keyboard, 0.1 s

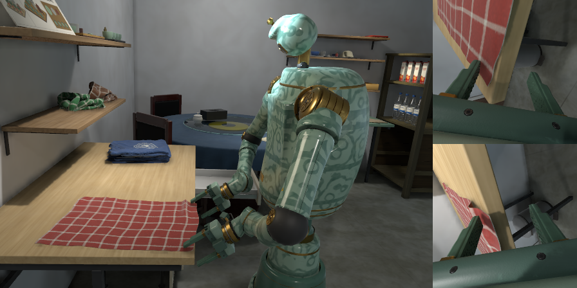R -42 612 1242, -82 57 -4, 57 82 1, 70. L -41 614 924, -82 57 -3, 57 82 2, 70. Base. Camera 1397, 1 26 97, 100 -5 0

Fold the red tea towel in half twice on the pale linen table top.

R> f2 L> f2
